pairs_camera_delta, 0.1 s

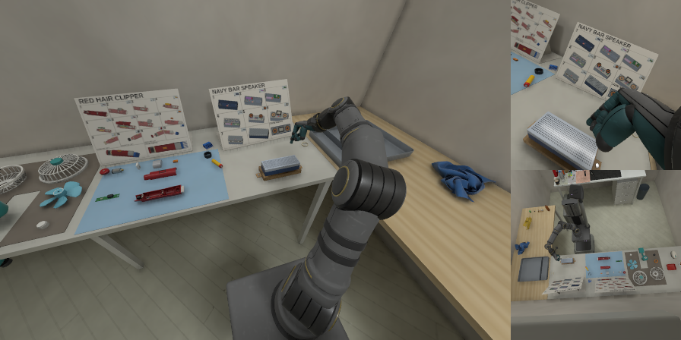R 147 -114 681, -41 73 55, -28 -67 68, 0, tips 17 37 67, 15 38 104, 5 37 62. Base. Head -16 44. Camera 549, 0 -72 -70

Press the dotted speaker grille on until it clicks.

position x=+5 y=-5 z=-2 rotation rx=-1.0 ry=-1.7 rz=+1.6 thumb thumb_x=+0 thumb_y=+0 thumb_z=+0 index index_x=+0 index_y=+1 index_z=+1 middle middle_x=+0 middle_y=+0 middle_z=+0 | base forward=+0 left=+0 turn_left=+0.0
